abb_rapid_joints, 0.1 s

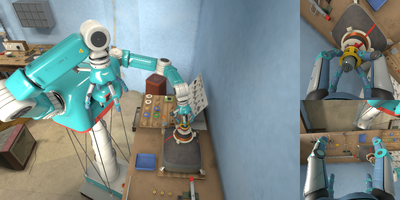R joints 133 68 -86 87 133 -114 -7, 365 -245 1418, 0 0 -100, 48 88 1, 126, tips 0 -73 123, 72 0 123, 0 72 123, -72 0 123. L joints 75 34 -63 78 -108 84 -106, 573 128 1031, 22 -6 -97, -93 -32 -19, 47, tips 0 30 123, 30 0 123, 0 -30 123, -30 0 123. Torso joints 535. Base. Camera 706 -630 1806, -33 70 -63, 91 42 -1
T_ROB_R: MoveAbsJ [133.5,67.8,-85.6,86.5,132.7,-113.7,-7.5], vmax, fine, tool0;
T_ROB_R: g_MoveTo 126.1;
T_ROB_R: Set_thumb [0.0,-72.6,123.2];
T_ROB_R: Set_index [72.4,0.0,123.3];
T_ROB_R: Set_middle [0.0,72.4,123.3];
T_ROB_R: Set_ring [-72.4,0.0,123.3];
T_ROB_L: MoveAbsJ [75.2,34.4,-62.5,77.5,-108.4,84.1,-105.8], vmax, fine, tool0;
T_ROB_L: g_MoveTo 46.6;
T_ROB_L: Set_thumb [0.0,30.4,122.7];
T_ROB_L: Set_index [30.3,0.0,122.7];
T_ROB_L: Set_middle [0.0,-29.7,122.8];
T_ROB_L: Set_ring [-29.6,0.0,122.9];
Set_torso [535.1];
Set_base [0.0,0.0,0.0];

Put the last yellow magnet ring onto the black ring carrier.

T_ROB_L: MoveAbsJ [75.3,34.1,-62.6,76.9,-108.4,83.9,-106.1], vmax, fine, tool0;
T_ROB_L: g_MoveTo 31.9;
T_ROB_L: Set_thumb [0.0,24.4,121.0];
T_ROB_L: Set_index [21.3,1.0,119.7];
T_ROB_L: Set_middle [0.0,-20.6,120.4];
T_ROB_L: Set_ring [-20.6,1.0,119.9];
